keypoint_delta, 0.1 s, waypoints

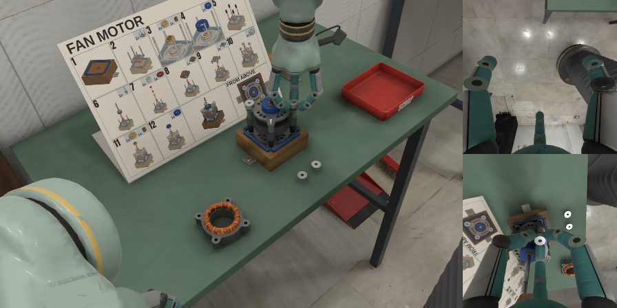R 83 550 661, 0 100 0, -11 0 -99, 18, tips 0 -16 147, 15 8 146, -15 9 147. L -127 444 125, 0 100 0, 35 0 94, 142, tips 0 82 147, 71 -41 147, -71 -41 147. Base. Camera 676, -5 72 69, 100 7 0

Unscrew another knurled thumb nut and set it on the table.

R499501500493499481509499517t500508496i488494494m511493494 L499500499501501501501501501 B500500500
